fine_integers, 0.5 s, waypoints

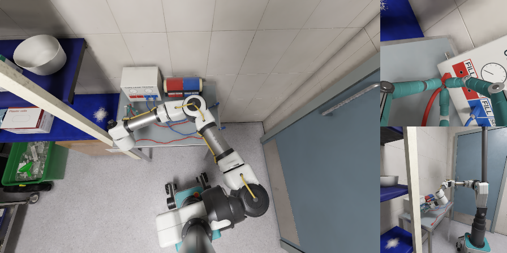R 683 201 71, 86 -5 -51, 21 -88 43, 7, tips 0 -10 198, 8 4 199, -8 6 199. Base. Camera 149 -18 944, 34 -10 -93, -28 -96 0
68273,20053,7086,24358,5870,13742,655,0,-1025,19849,806,424,19868,-775,580,19887,0,0,0

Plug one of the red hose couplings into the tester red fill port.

69456,19609,6684,24101,2797,12783,0,0,-547,19701,145,26,19588,-183,119,19651,-2,-1,0
